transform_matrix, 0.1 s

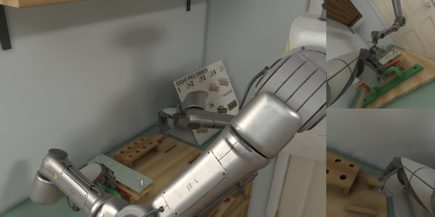R 616 -289 56, 21 7 -98, 92 -35 17, 7, tips 16 33 134, 17 67 136, 7 47 81, -11 44 71. L 583 135 68, -7 -49 -87, 13 86 -50, 8, tips 17 -38 134, 25 -62 135, 7 -62 135, -11 -62 131. Camera 44 778 759, 42 -79 -44, -88 -48 2
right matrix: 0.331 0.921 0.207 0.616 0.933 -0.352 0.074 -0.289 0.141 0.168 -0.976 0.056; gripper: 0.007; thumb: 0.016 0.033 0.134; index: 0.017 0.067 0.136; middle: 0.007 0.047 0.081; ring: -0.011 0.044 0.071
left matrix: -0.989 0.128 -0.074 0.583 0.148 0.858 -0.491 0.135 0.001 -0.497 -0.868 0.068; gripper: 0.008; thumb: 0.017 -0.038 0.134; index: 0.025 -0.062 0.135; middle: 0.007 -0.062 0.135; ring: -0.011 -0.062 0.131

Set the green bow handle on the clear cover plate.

right gripper: 0.008; thumb: 0.016 0.034 0.135; middle: 0.007 0.048 0.080
left matrix: -0.989 0.127 -0.075 0.583 0.148 0.858 -0.491 0.135 0.002 -0.497 -0.868 0.069; gripper: 0.000; thumb: 0.019 -0.065 0.122; index: 0.023 -0.048 0.129; middle: 0.006 -0.054 0.132; ring: -0.011 -0.057 0.130
